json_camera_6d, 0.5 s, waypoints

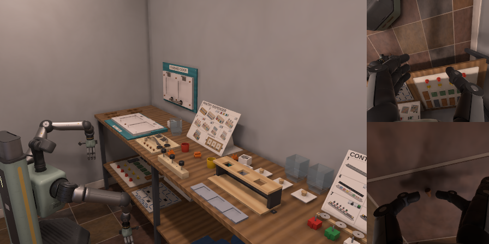R -435 940 2195, 0 95 30, 43 27 -86, 29, tips 0 -24 129, 23 103 129, 0 22 131, -23 102 129. L -763 279 2354, 0 95 31, -27 -30 91, 76, tips 0 48 145, 23 -46 147, 0 -46 146, -23 -46 147. Base. Camera 1619, 0 -95 -32
{"right": {"position": [-0.435, 0.940, 2.195], "rotation": [0.902, -0.132, 0.410, 0.431, 0.271, -0.861], "gripper": 0.029, "thumb": [0.000, -0.024, 0.129], "index": [0.023, 0.103, 0.129], "middle": [0.000, 0.022, 0.131], "ring": [-0.023, 0.102, 0.129]}, "left": {"position": [-0.763, 0.279, 2.354], "rotation": [-0.962, 0.081, -0.259, -0.272, -0.299, 0.915], "gripper": 0.076, "thumb": [0.000, 0.048, 0.145], "index": [0.023, -0.046, 0.147], "middle": [0.000, -0.046, 0.146], "ring": [-0.023, -0.046, 0.147]}, "base": [0.000, 0.000, 0.000]}

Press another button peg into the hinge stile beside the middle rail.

{"right": {"position": [-0.439, 0.957, 2.195], "rotation": [0.818, -0.176, 0.548, 0.575, 0.243, -0.781], "gripper": 0.029, "thumb": [0.000, -0.024, 0.130], "index": [0.023, 0.103, 0.129], "middle": [0.000, 0.023, 0.131], "ring": [-0.023, 0.102, 0.129]}, "left": {"position": [-0.763, 0.279, 2.354], "rotation": [-0.962, 0.080, -0.259, -0.272, -0.299, 0.915], "gripper": 0.076, "thumb": [0.000, 0.048, 0.144], "index": [0.023, -0.046, 0.147], "middle": [0.000, -0.046, 0.146], "ring": [-0.023, -0.046, 0.147]}, "base": [0.000, 0.000, 0.000]}
